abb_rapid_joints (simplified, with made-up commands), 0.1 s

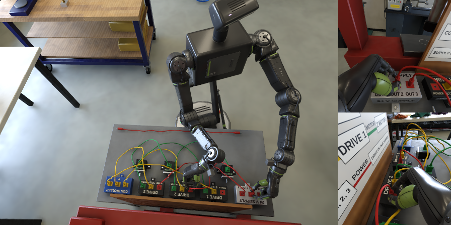R joints 33 -1 -8 84 -47 -100 120, 586 -320 70, 60 -24 -76, -41 -91 -3, 3, tips 15 33 124, 16 57 126, 6 45 63, -10 43 56, -22 42 51. L joints 69 10 -73 46 85 -31 32, 692 -39 82, -2 -67 -74, -100 8 -5, 1, tips 16 -36 124, 16 -60 126, 7 -45 63, -10 -43 56, -22 -42 51. Torso joints 456. Base. Camera 718 -380 1137, -47 6 -88, 26 96 -8
T_ROB_R: MoveAbsJ [33.2,-0.7,-7.8,83.8,-47.3,-100.0,120.3], v10, fine, tool0;
T_ROB_R: g_MoveTo 2.8;
T_ROB_R: Set_thumb [15.1,33.2,124.2];
T_ROB_R: Set_index [16.1,56.8,125.6];
T_ROB_R: Set_middle [6.3,45.1,62.8];
T_ROB_R: Set_ring [-10.0,43.5,55.6];
T_ROB_R: Set_little [-21.9,41.8,50.7];
T_ROB_L: MoveAbsJ [69.3,10.1,-73.0,45.6,84.6,-30.9,31.9], v10, fine, tool0;
T_ROB_L: g_MoveTo 1.3;
T_ROB_L: Set_thumb [16.0,-36.0,123.6];
T_ROB_L: Set_index [15.5,-59.9,125.6];
T_ROB_L: Set_middle [6.9,-44.7,62.7];
T_ROB_L: Set_ring [-10.2,-43.1,56.0];
T_ROB_L: Set_little [-22.0,-41.9,51.0];
Set_torso [455.6];
Set_base [0.0,0.0,0.0];

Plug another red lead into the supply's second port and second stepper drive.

T_ROB_R: MoveAbsJ [33.2,-0.7,-7.8,83.6,-47.2,-99.8,120.4], v10, fine, tool0;
T_ROB_R: g_MoveTo 0.0;
T_ROB_R: Set_thumb [16.5,43.2,121.1];
T_ROB_R: Set_index [17.9,45.4,121.6];
T_ROB_R: Set_middle [6.2,45.1,62.8];
T_ROB_R: Set_ring [-10.2,43.7,55.3];
T_ROB_R: Set_little [-21.2,40.9,51.6];
T_ROB_L: MoveAbsJ [69.2,9.9,-72.9,45.2,84.7,-30.9,31.5], v20, fine, tool0;
T_ROB_L: g_MoveTo 0.0;
T_ROB_L: Set_thumb [15.9,-44.4,121.1];
T_ROB_L: Set_index [17.1,-50.1,122.3];
T_ROB_L: Set_middle [6.8,-44.5,63.0];
T_ROB_L: Set_ring [-10.8,-42.6,55.5];
T_ROB_L: Set_little [-21.6,-41.9,51.0];
Set_base [0.0,0.1,0.0];
